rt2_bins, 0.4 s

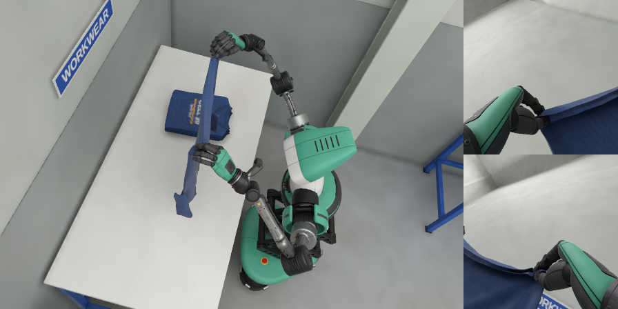R 537 -215 1572, 70 66 -27, 20 18 96, 0, tips 14 39 124, 21 49 125, 6 49 126, -13 47 122, -28 49 109. L 545 204 1563, 90 -38 -21, -19 8 -98, 0, tips 15 -37 126, 21 -52 126, 9 -52 127, -12 -47 122, -28 -49 109. Base. Camera 509 869 2623, -6 -53 -85, -99 -9 12

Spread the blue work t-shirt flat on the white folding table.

0 122 127 122 117 140 124 255 128 128 128 128 128 128 128 128 128 128 128 128 128 128 128 120 127 123 138 155 121 255 128 128 128 128 128 128 128 128 128 128 128 128 128 128 128 128 128 128
